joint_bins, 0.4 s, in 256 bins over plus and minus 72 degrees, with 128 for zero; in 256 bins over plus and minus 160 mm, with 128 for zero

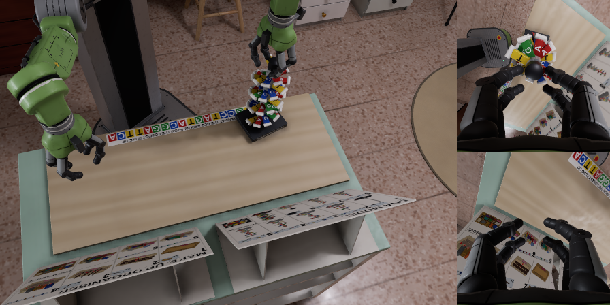R joints 37 -22 88 48 124 145 -6, 412 -440 262, 5 0 -100, -3 100 0, 33, tips 19 -24 146, 18 24 147, -18 24 147, -18 -24 146. L joints -16 2 80 31 119 149 -49, 534 65 295, -1 0 -100, 100 -7 -1, 34, tips 18 25 147, 18 -25 146, -18 -25 146, -18 24 146. Torso joints 831. Base. Camera 907 -552 1063, -30 40 -87, 73 69 6

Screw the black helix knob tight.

128 128 127 128 129 127 129 66 128 128 128 128 128 128 128 128 128 128 128 128 130 134 120 130 128 127 213 68 128 128 128 128 128 128 128 128 128 128 128 128 130 128 128 128
